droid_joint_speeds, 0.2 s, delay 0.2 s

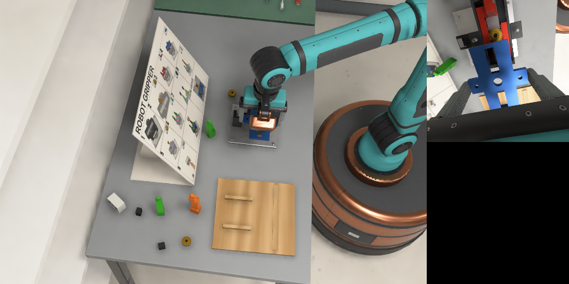R joints 1 -4 103 0 81 -66, 620 -11 970, 1 1 -100, -91 42 0, 100. Camera 1012 660 2082, -18 -49 -85, -95 32 2

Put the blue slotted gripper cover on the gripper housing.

[0.12, -0.05, 0.09, 0.00, -0.04, -0.12, 0.18]
